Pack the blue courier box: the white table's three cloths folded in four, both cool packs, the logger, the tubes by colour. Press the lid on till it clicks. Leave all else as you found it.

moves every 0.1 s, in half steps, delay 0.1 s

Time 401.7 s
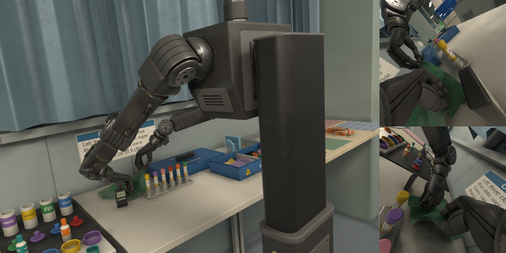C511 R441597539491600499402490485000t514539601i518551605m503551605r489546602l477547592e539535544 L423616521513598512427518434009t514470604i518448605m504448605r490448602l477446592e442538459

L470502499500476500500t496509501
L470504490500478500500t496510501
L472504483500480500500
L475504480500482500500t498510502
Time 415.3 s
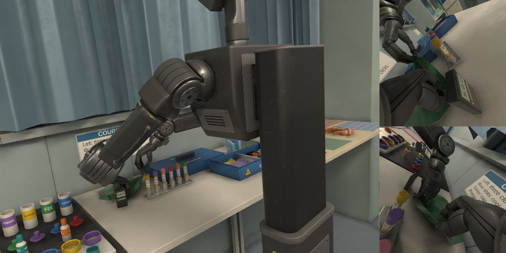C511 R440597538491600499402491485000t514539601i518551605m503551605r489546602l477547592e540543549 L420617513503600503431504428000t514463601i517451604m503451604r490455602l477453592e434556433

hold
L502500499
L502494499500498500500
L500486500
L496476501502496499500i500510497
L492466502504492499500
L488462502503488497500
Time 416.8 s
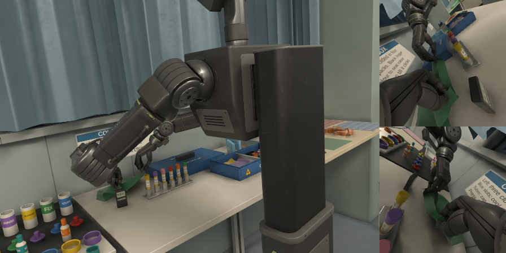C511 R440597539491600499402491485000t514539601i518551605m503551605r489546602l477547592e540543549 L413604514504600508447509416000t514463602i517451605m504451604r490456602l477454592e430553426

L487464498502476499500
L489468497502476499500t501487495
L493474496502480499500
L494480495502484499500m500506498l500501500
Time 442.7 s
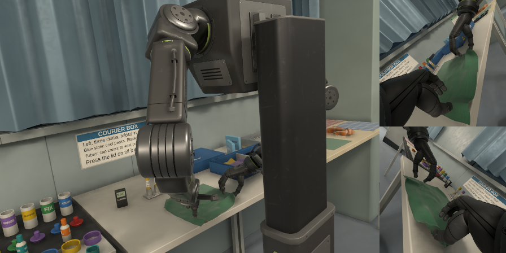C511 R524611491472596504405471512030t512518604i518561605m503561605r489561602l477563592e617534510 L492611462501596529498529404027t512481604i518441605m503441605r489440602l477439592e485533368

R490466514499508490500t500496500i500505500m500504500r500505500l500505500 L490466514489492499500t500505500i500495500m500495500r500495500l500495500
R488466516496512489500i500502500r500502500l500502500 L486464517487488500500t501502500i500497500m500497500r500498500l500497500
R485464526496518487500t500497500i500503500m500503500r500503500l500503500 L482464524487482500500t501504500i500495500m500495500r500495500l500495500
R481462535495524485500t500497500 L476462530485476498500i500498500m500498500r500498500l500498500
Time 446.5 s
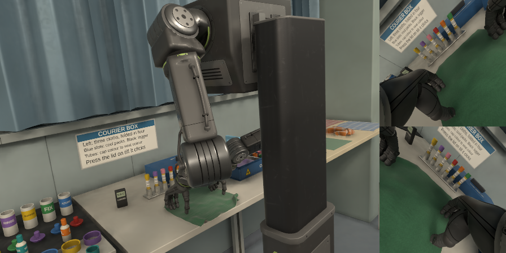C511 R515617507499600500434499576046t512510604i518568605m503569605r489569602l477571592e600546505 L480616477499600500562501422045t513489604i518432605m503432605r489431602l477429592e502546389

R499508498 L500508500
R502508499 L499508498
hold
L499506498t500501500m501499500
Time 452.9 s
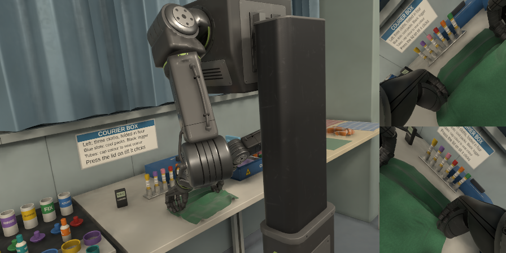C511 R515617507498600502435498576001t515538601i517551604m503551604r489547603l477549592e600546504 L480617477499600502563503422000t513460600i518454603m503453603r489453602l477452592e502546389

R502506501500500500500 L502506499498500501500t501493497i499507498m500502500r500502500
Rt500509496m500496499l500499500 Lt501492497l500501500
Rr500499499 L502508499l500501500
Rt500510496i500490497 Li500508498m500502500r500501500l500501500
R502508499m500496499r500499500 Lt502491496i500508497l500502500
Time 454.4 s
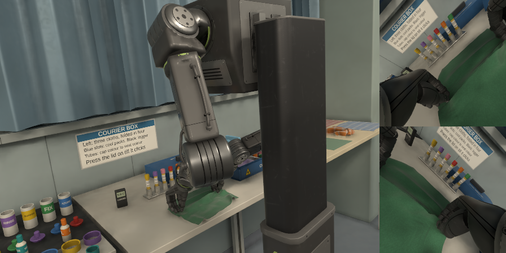C511 R515617507497600502435497576000t515537601i517550605m503549604r489546602l477547592e601546504 L480617477498600502563503422000t512464605i518455606m503456605r489458602l477457592e503546389

L501480498t501509499i500496500m500494500r500493500l500494500
L501480498498500499500t500502500i500499500m500499500r500497500l500498500
L503488497t500505500i500495500m500495500r500493500l500495500
L501492498t500501500i500498499m500499500r500497500l500497500
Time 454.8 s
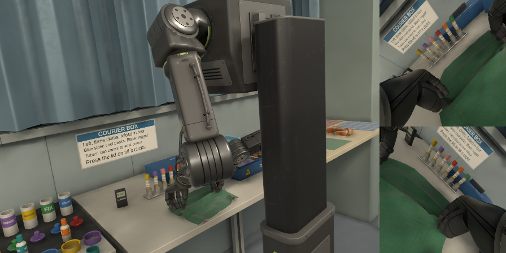C511 R515617507497600502435497576000t515537601i517550605m503549604r489546602l477547592e601546504 L480614477499600502563502422005t513470604i518452606m503452605r489452602l477451592e503546387

L501496498t500506500i500494500m500494500r500493500l500493500
L501496498t500501500i500498500m500499500r500499500l500498500
L503498497t500506500i500494500m500494500r500494500l500494500
Lt500501500i500499500m500499500r500499500l500499500
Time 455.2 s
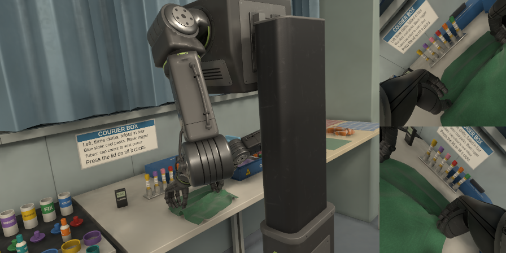C511 R515617507497600502435497576000t515537601i517550605m503549604r489546602l477547592e601546504 L480613477499600501563502422014t513474604i518447605m503448605r489447602l477445592e503545387

Lt500506500i500494500m500494500r500494500l500494500
L501500498t500501500i500499500m500499500r500499500l500499500
Lt500506500i500494500m500494500r500494500l500494500
L501502498t500501500i500499500m500498500r500499500l500499500
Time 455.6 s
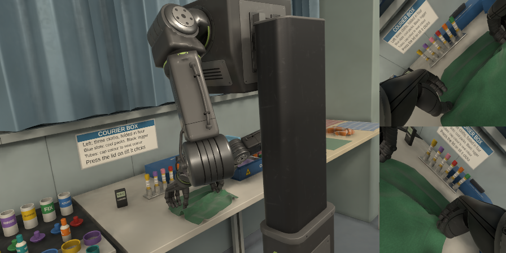C511 R515617507497600502435497576000t515537601i517550605m503549604r489546602l477547592e601546504 L480613476499600501563502422022t513478604i518443605m503443605r489442602l477441592e503545387

L501504498t500506500i500494500m500494500r500494500l500494499
L501506498t500506500i500494500m500494500r500494500l500494499
L502510499
L502518499e487504504
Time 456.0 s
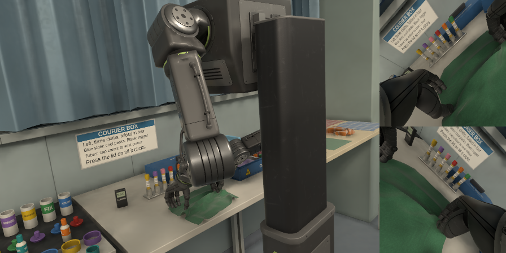C511 R515617507497600502435497576000t515537601i517550605m503549604r489546602l477547592e601546504 L481614476499600501563502422036t513485604i518436605m503436605r489436602l477434591e503545387

L500518500
hold
hold
hold
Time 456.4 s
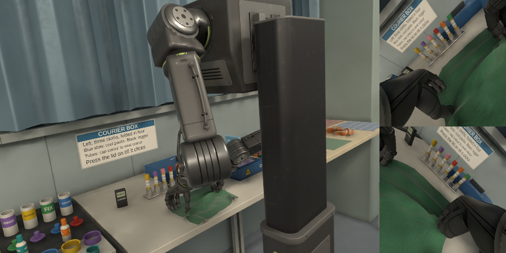C511 R515617507497600502435497576000t515537601i517550605m503549604r489546602l477547592e601546504 L481616476499600501563502422037t513485604i518435605m503435605r489435602l477434591e502546387

hold
L500502500
L500504500
L500506500
L500506500
L500508500
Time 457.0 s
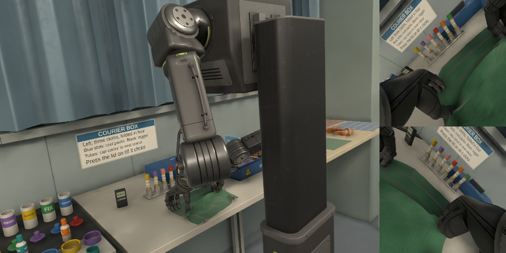C511 R515617507497600502435497576000t515537601i517550605m503549604r489546602l477547592e601546504 L481617476499600501563502422037t513486604i518435605m503435605r489435602l477434591e502546388

hold
L500506500
hold
L499504498500500500500
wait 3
L500506500t500501501
hold
hold
L499506498t501501500
L498506501
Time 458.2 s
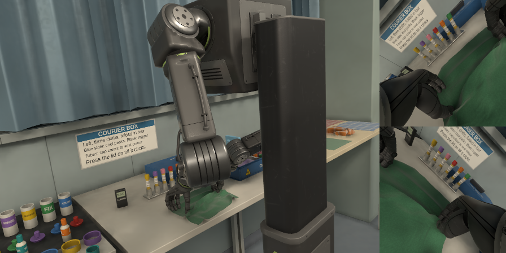C511 R515617507497600502435497576000t515537601i517550605m503549604r489546602l477547592e601546504 L481617476499600501563501422038t512486605i518435605m503435605r489435602l477434591e501546388

L496504501500500500500
L494504506
L490504509
L490504514
L486504517t501498500
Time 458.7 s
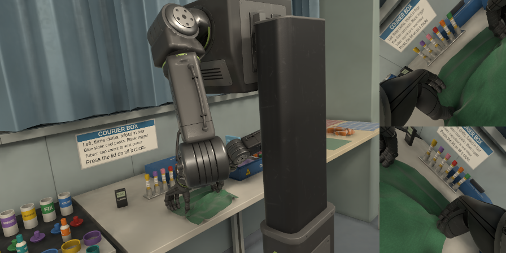C511 R515617507497600502435497576000t515537601i517550605m503549604r489546602l477547592e601546504 L480617477499600500563500422040t513488605i518435605m503436605r489435602l477434591e500547389

L486504517t501497500
L484504517t501496500
L486504517
L486504515
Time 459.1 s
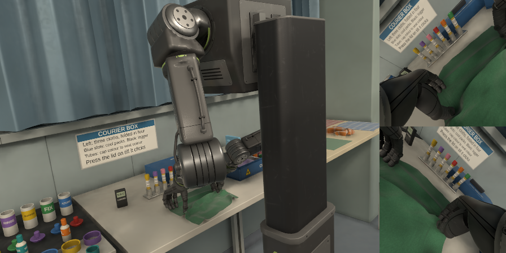C511 R515617507497600502435497576000t515537601i517550605m503549604r489546602l477547592e601546504 L478617480500600500563500422040t513488605i518435605m503436605r489435602l477434591e499548391

L489504512t500496500
L492504509t500496500
Lt500496500m500499501
L497504503
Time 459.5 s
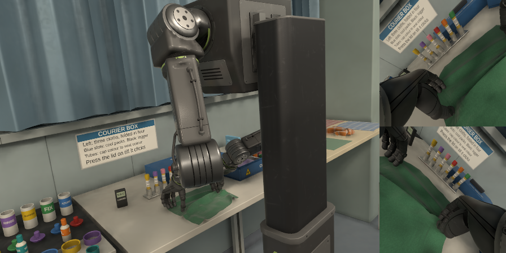C511 R515617507497600502435497576000t515537601i517550605m503549604r489546602l477547592e601546504 L476617482500600500563501422038t513487605i518435605m503436605r489435602l477434591e498548393

Lt501496500
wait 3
Lt500499500
L498502499m501498500
L496496499
L495488497
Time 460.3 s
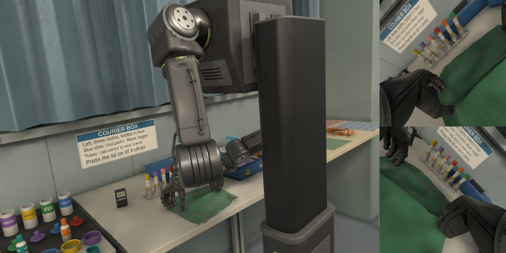C511 R515617507497600502435497576000t515537601i517550605m503549604r489546602l477547592e601546504 L476617482499600500563501422036t513485605i518435605m504435605r489435602l477434591e498548393

L496478495m500499500
L501472491t500501500m499501500
L507474488t500502500
L510480486
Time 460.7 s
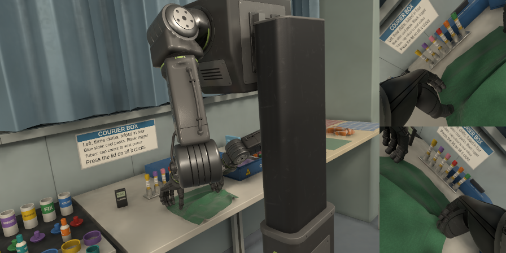C511 R515617507498600502435497576000t515537601i517550605m503549604r489546602l477547592e601546504 L476613481499600501563501422036t513484605i518435605m504435605r489435602l477434591e498548391

hold
hold
hold
hold
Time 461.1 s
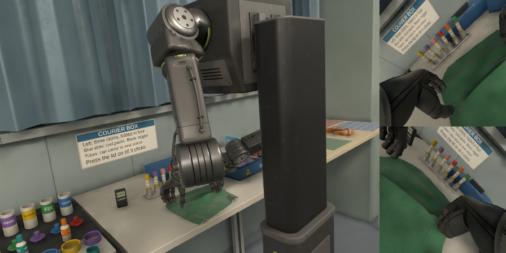C511 R515617507497600502435497576000t515537601i517550605m503549604r489546602l477547592e601546504 L477612480499600501563501422037t513486605i518435605m503435605r489435602l477434591e499547389

L506500498t500502500i500498500m500498500r500498500l500498500
L510500497t500503500l500497500
L513502496t500504500i500497500m500497500r500497500
L515504495t500502500l500498500
L513508496t500502500m500498500r500498500
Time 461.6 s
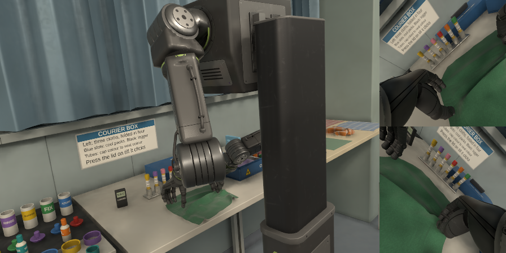C511 R515617507497600502435497576000t515537601i517550605m503549604r489546602l477547592e601546504 L478612479499600501563501422043t513489605i518433605m503433605r489432602l477431591e500547389

L510512497502498499500
L506518498
L501524498
L501520498
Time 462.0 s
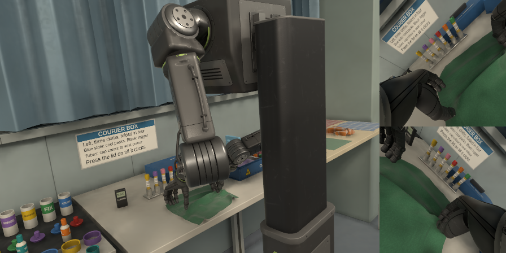C511 R515617507497600502435497576000t515537601i517550605m503549604r489546602l477547592e601546504 L480614479499600501563501422045t513490605i518432605m503431605r489431602l477430591e501547389

hold
hold
hold
hold
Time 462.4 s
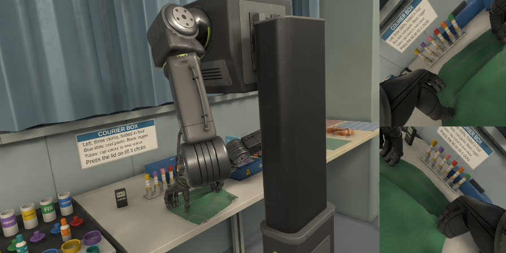C511 R515617507497600502435497576000t515537601i517550605m503549604r489546602l477547592e601546504 L480616479499600501563501423045t513490605i518432605m503431605r489431602l477430591e502547390

L500500500
L500502500
L500504500
L500506500
L500506500
L500506500
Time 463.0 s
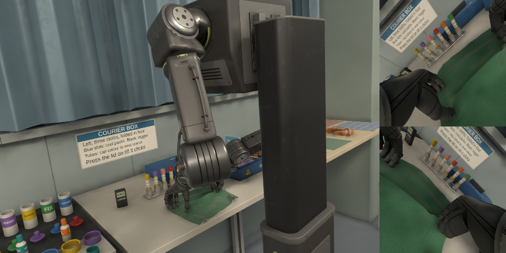C511 R515617507497600502435497576000t515537601i517550605m503549604r489546602l477547592e601546504 L480617479499600501563501423045t513490605i518432605m503431605r489431602l477430591e502547390

L500506500
hold
hold
hold
L499504498
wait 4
Lm501500500
L499506498t501496500i499502500m500501500r500505500l500505500
Lt501487499i499506500m500503500r500506500l500506500
L501506498t501479497i499510499m500505499
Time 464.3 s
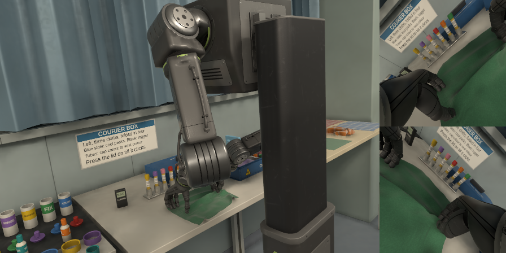C511 R515617507497600502435497576000t515537601i517550605m503549604r489546602l477547592e601546504 L480617479500600501563501423044t512490604i518433605m503432605r489434602l477433591e502547390

L501506498t502478495i500511498m500507499r500504500l500503500
L503504495t501483496i500510498m500508499r500506500l500505500
Li500508499m500507500r500507500l500507500
L505504494t500494499i500506499m500506500r500506500l500507500
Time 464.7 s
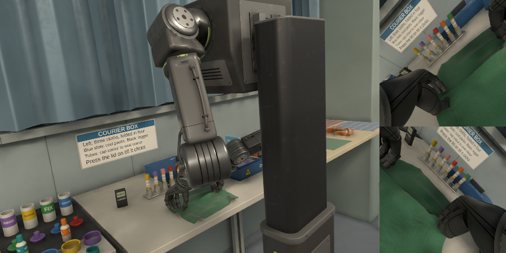C511 R515617507497600502435497576000t515537601i517550605m503549604r489546602l477547592e601546504 L480617479499600501563502423010t514466600i517446604m503440604r489441602l477439591e502547390

Lt500499500m500505500r500505500l500505500
L503506495t500497500i500504500m500505500r500505500l500505500
L503506495t500500501i500502500r500504500
Lt500503502i500500501m500501501r500504500l500503500
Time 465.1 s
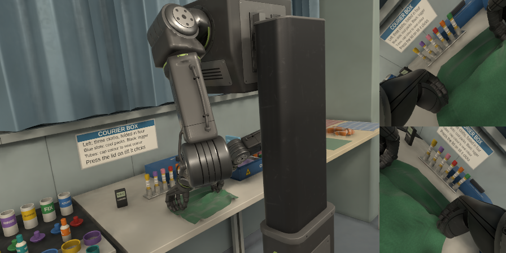C511 R515617507497600502435497576000t515537601i517550605m503549604r489546602l477547592e601546504 L480617478499600502563502423000t514462600i517452603m503447603r489447602l477446591e502547390

Lt499505502r500503500l500503500
Lt499506502i500498501r500503500l500503500
Lt499506502m500500501
L501508498t499507502i500497501m500499501
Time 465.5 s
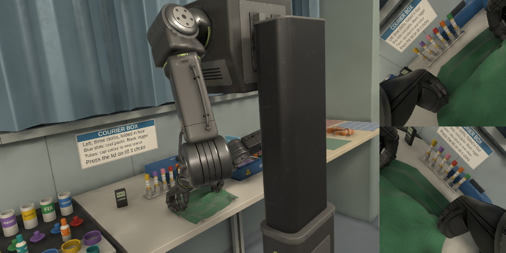C511 R515617507497600502435497576000t515537601i517550605m503549604r489546602l477547592e601546504 L481617478499600502563502423002t514465601i517452603m504448603r489452602l477450591e502547389

hold
Lt499508503i500496502
hold
Lm500499502
L501504498t499508502
L501498498498502501500t499509502i501495501m500498501r500497500l499497501
L501492498t499508502r500495500l499495500
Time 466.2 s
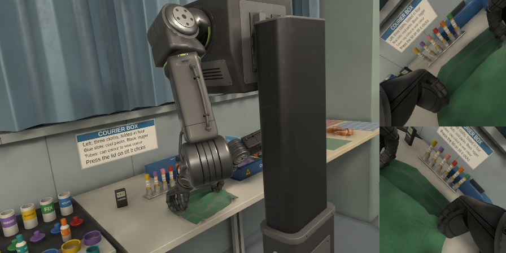C511 R515617507497600502435497576000t515537601i517550605m503549604r489546602l477547592e601546504 L481617478499600502563502422006t513468603i517450605m504448604r489451602l477449592e503546389

L501486498m500499501r500495500l500495500
L499484498t500507502i500496501m500498501r500495500l500495500
L499484498t500504501i500497500m500498500
L500488500t500505500i500495500m500495500r500495500l500495500
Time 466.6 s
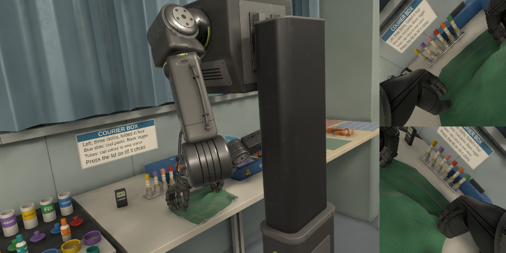C511 R515617507497600502435497576000t515537601i517550605m503549604r489546602l477547592e601546504 L481615478499600501563501422018t512476605i518445605m503445605r489445602l477443592e502546388

L498490501m500496500
L499494502499500498500t500504500i500497500m500497500r500496500l500497500
L498496501t500504500i500496500m500497500r500496500l500497500
Lt500505500i500496500m500496500r500496500l500496500
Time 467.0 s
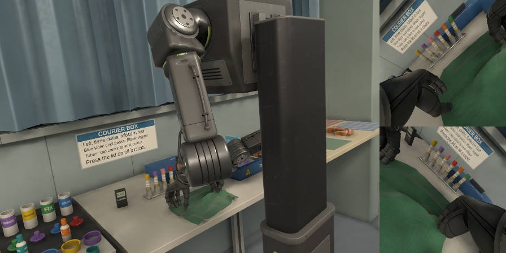C511 R515617507497600502435497576000t515537601i517550605m503549604r489546602l477547592e601546504 L481614478499600501563501422027t512481605i518441605m503441605r489440602l477439592e502546388

Lt500505500i500495500m500495500r500496500l500495500
L500500500r500497500l500496500
L500502500t500505500i500495500m500495500r500495500l500495500
hold
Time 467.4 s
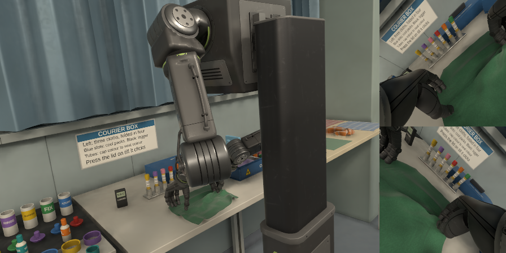C511 R515617507497600502435497576000t515537601i517550605m503549604r489546602l477547592e601546504 L481614478500600501563501422038t512486605i518435605m503435605r489435602l477433592e502546388

L500504500t500504500i500497500m500497500r500496500l500497500
L500508500m500498500
L500518500
L500520500498500501500
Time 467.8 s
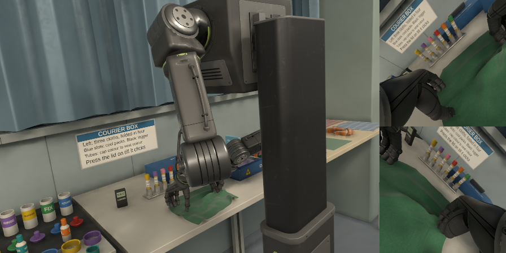C511 R515617507497600502435497576000t515537601i517550605m503549604r489546602l477547592e601546504 L481615478500600501563501422044t512489605i518433605m503432605r489431602l477430592e502546389

hold
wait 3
L500502500t501500500
L500504500
hold
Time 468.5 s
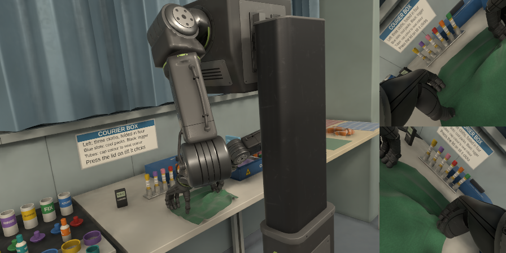C511 R515617507497600502435497576000t515537601i517550605m503549604r489546602l477547592e601546504 L480617478499600500563500422045t512490604i518433605m503432605r489431602l477430592e502547389

hold
L500506500
hold
hold
hold
L499504498
hold
Lt502499500
hold
L500506500
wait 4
Lm500499501
L501504498t501495500i500502500m500501500r500505500l500505500
L503506497t501487499i499506500m500503500r500506500l500506500
L503506495502500499500t501480497i499510499m500505499r500506500
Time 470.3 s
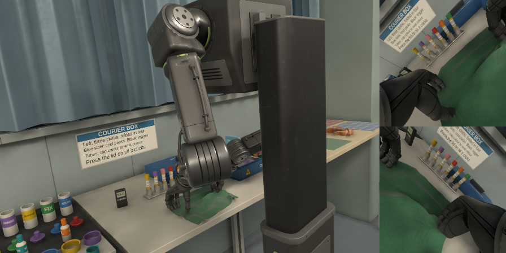C511 R515617507497600502435497576000t515537601i517550605m503549604r489546602l477547592e601546504 L481617478499600500563500422040t513486604i518435605m503433605r489435603l477434592e502547390

L503506495t502479495i500511498m500507499r500504500l500504500
L504506493t501484496i500511498m500507499r500505500l500505500
L504504493t500492498i500508499m500506500r500506500l500506500
L506504492t500495499i500506499m500506500r500506500l500506500
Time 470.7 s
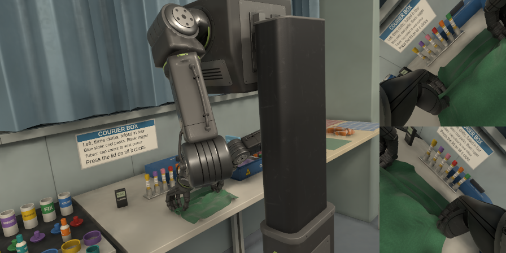C511 R515617507497600502435497576000t515537601i517550605m503549604r489546602l477547592e601546504 L481617477499600501563501422008t514465600i517447603m503442603r489442603l477440592e503546389

L504506493500500500500t500500501i500503500r500505500l500505500
L504506493t500498500i500504499m500503500r500505500l500504500
L504506493t500501501i500502500l500504500
L504506493500500500500t500495498i500505499m500503500r500503500
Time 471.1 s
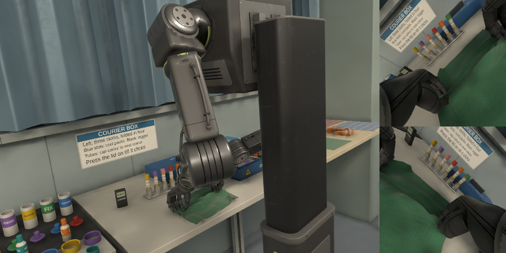C511 R515617507497600502435497576000t515537601i517550605m503549604r489546602l477547592e601546504 L482617477499600501562501422003t514464600i517450603m503447603r489448603l477446592e503546388

L506506492t500496499l500502500
L506506492t501493498i500506499m500503500r500502500l500502500
L506506492500500500500t501493498r500502500
L506508492t501493497i500507498m500503500r500502500l500502500
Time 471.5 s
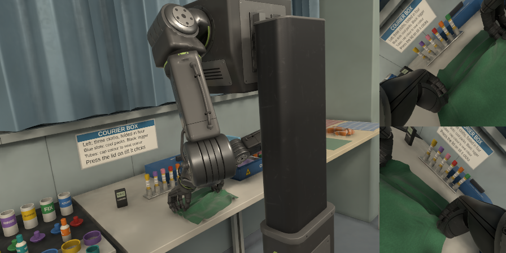C511 R515617507497600502435497576000t515537601i517550605m503549604r489546602l477547592e601546504 L482617476499600502562502422000t514463601i518450604m503449603r489450603l477449592e504545387

L506508492t501492497i499508498m500503500r500502500l500502500
L506506492r500502500
L506506492500500500500l500502500
L504508493t501491496i500509497m500503499r500502500
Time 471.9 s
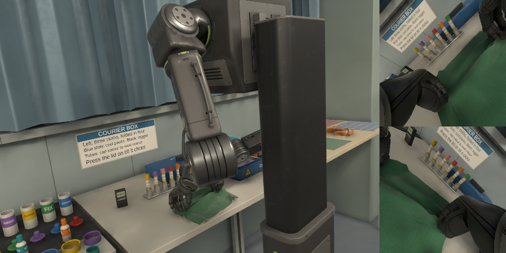C511 R515617507497600502435497576000t515537601i517550605m503549604r489546602l477547592e601546504 L483617475499600502563503422000t514463601i517450604m503451604r489453603l477451592e505545387

L504508493t501490496
L504506493498500501500l500501500
hold
Li499510497m500503499
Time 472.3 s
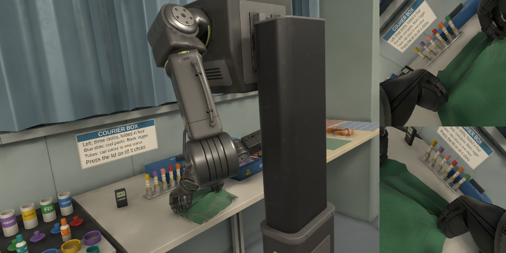C511 R515617507497600502435497576000t515537601i517550605m503549604r489546602l477547592e601546504 L483617474498600503563503422000t514462601i518450604m503451604r489454603l477452592e505544386

L503508495
Lr500501500
Ll499501500
hold
Ll500501500
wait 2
R498496501 L501502498
R498488501 L499494498e488500495
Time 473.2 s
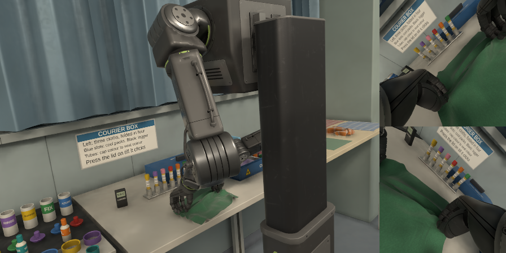C511 R515617507497600502435497576000t515537601i517550605m503549604r489546602l477547592e601546504 L484617474498600503563503422000t514462601i517450604m503452604r489455603l477453592e506544386

R498476501502500499500 L500482500e485498492
R498464499 L497468503t501489496i500510497e486498490
R499458498 L495456504m501503500e491496490
R498452501 L494450506t501489495i500511496r500501500l500501500e493496490
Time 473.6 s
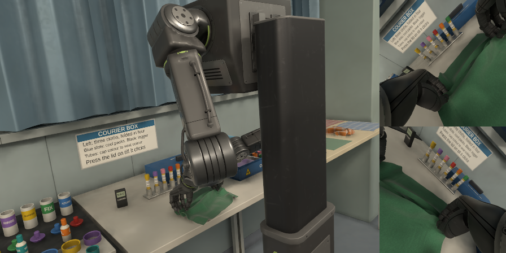C511 R515613507498600502435497576000t515537601i517550605m503549604r489546602l477547592e602546504 L483614474498600502563503422000t514462602i518451605m503452604r489455603l477454592e504544385

R497450503502500499500 L492448509501500502500t501488495m500504499r500502500e492498494
R495450506502500501500 L490450514i499512496l500502500
R492450509 L486450515503500503500
R491450511502500501500 L482450518t501488494m500504498
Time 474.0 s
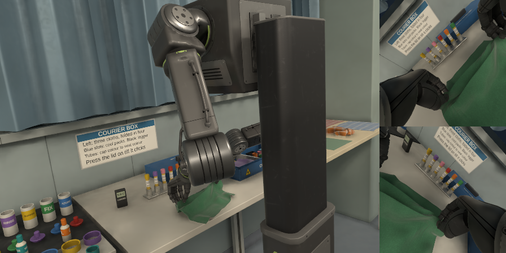C511 R514605508498600503434496575000t515537601i517550605m503549604r489546602l477547592e603545505 L482606476498600502563503422000t514462602i519451605m503453604r489457603l477455592e502544384

R489450512502500501500 L482450518t501487494r500501500
R487450512503500503500 L481450518502500501500
R487452512 L481450518503500503500
R487452512503500503500 L481450518
